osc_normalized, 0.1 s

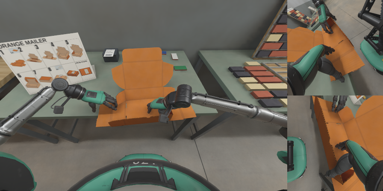R 335 -76 869, -14 -14 -98, 62 76 -20, 96, tips 16 -8 123, 21 104 125, 4 107 125, -12 107 121, -29 104 102. L 371 213 877, 0 -7 -100, -11 99 -7, 96, tips 15 12 123, 21 -106 124, 4 -107 125, -12 -107 122, -28 -104 102. Base. Head 0 48. Camera 109 -1 1339, 61 0 -79, 0 -100 0

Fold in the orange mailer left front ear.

[0.000, 0.000, 0.000, 0.000, 0.000, 0.000, -1.00, 0.000, 0.000, 0.000, 0.000, 0.000, 0.000, 0.000, 0.000, 0.000, 0.000, 0.000, 0.000, 0.000, 0.000, 0.000, -0.101, 0.058, -0.005, 0.000, 0.000, 0.000, -1.00, 0.000, 0.000, 0.000, 0.000, 0.000, 0.000, 0.000, 0.000, 0.000, 0.000, 0.000, 0.000, 0.000, 0.000, 0.000, 0.000, 0.000, 0.000, 0.000, 0.000]
